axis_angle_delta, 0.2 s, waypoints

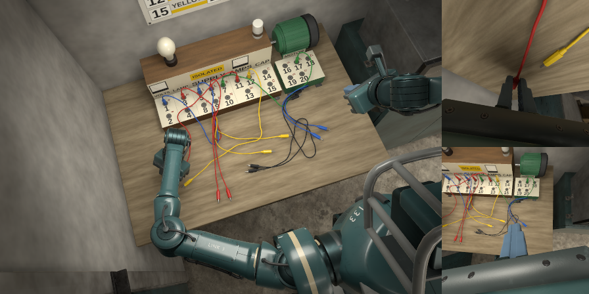R 401 -41 1260, 53 8 -84, 26 -96 7, 0. L 425 499 903, -35 40 -85, -76 -65 0, 11. Base. Camera 80 329 2051, 34 -3 -94, -30 -95 -8

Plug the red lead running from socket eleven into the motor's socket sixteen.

right position: 0.0 0.0 0.0; rotation: -0.85 -0.29 -0.45 0.1; gripper: 0.0
left position: 1.6 -3.1 4.8; rotation: -0.50 0.80 -0.33 0.7; gripper: 0.0
base: 0.0 0.0 0.0
